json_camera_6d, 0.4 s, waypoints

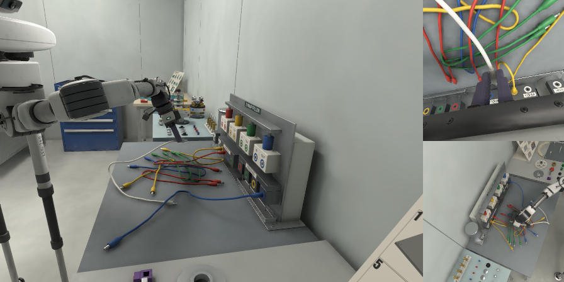R -136 -11 999, 35 86 36, -21 -30 93, 13. Base. Camera 1240, 5 -95 -32
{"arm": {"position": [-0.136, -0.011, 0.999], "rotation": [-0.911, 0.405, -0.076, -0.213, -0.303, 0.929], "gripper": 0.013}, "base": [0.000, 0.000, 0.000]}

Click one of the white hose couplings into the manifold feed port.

{"arm": {"position": [-0.060, -0.014, 1.090], "rotation": [-0.905, 0.420, -0.067, -0.212, -0.308, 0.928], "gripper": 0.000}, "base": [0.000, 0.000, 0.000]}
